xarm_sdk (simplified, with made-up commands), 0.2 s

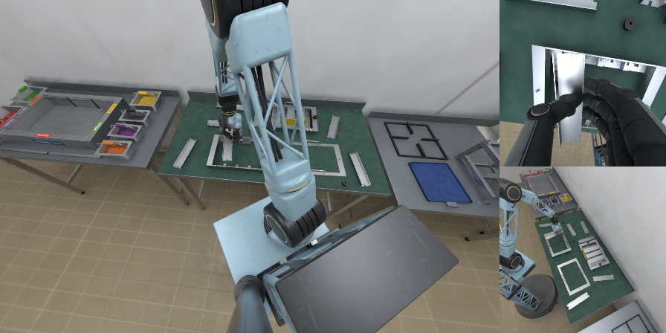R 601 -16 123, 4 -1 -100, -44 -90 -1, 0, tips 0 -11 176, 30 9 178, 0 9 178, -30 9 178. Base. Camera 1 173 836, 46 -23 -86, -44 -90 0
arm.set_servo_cartesian([600.6, -15.6, 122.9, -179.6, -2.3, -25.8])
arm.set_gripper_position(0)
arm.move_thumb(0.0, -11.5, 175.8)
arm.move_index(30.3, 8.8, 178.4)
arm.move_middle(0.0, 8.9, 178.2)
arm.move_ring(-30.3, 9.1, 177.9)
base.move(0.0, 0.0, 0.0)

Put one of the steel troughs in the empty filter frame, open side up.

arm.set_servo_cartesian([608.8, 8.5, 107.8, -179.7, -2.5, -31.9])
arm.move_thumb(0.0, -0.6, 170.9)
arm.move_index(30.3, 2.5, 176.1)
arm.move_middle(0.0, 1.6, 175.4)
arm.move_ring(-30.3, 2.8, 175.1)
